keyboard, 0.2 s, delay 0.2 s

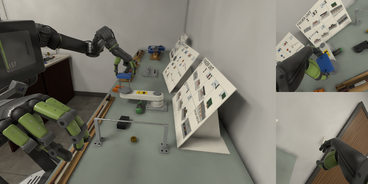R -102 191 205, 74 64 -20, 61 -77 -19, 36, tips 15 21 124, 24 72 125, 6 73 125, -10 40 66, -21 39 60. L -68 291 855, -1 100 -1, -99 -1 14, 67, tips 15 -6 125, 24 -87 125, 6 -87 126, -10 -43 56, -22 -42 51. Base. Camera 470, 1 42 91, 100 -1 0

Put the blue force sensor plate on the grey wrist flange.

R> x1 L> f1 x15
